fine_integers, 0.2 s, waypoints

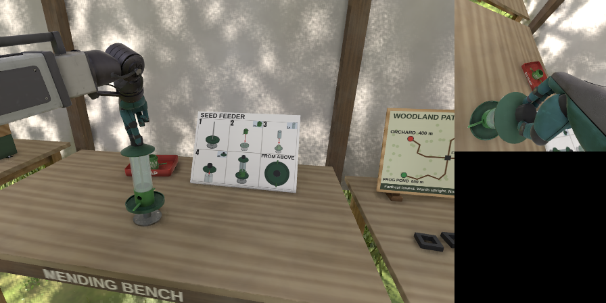R 492 -365 271, -8 -15 -99, 96 24 -11, 27, tips 14 22 122, 24 64 123, 6 65 121, -8 28 67, -16 30 58. Base. Camera -261 -473 507, 91 -20 -36, -21 -98 -1
49226,-36486,27056,18958,24535,-2571,2732,1355,2229,12193,2443,6400,12309,593,6521,12144,-790,2807,6742,-1650,3030,5822,0,0,0

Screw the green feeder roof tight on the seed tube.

49289,-36657,27074,24450,19516,-2711,1287,1831,3331,11946,2324,5811,12204,589,6588,12175,-798,2817,6539,-1649,3134,5866,0,-4,-2
